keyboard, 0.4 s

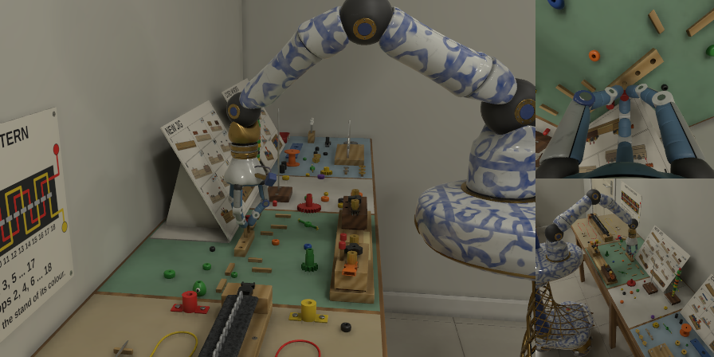R -52 446 1223, 0 100 0, -99 0 -17, 7, tips 0 -11 146, 9 5 146, -11 7 146. Base. Camera 503, 0 27 96, 100 1 0

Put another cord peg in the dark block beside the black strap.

> r9 x7
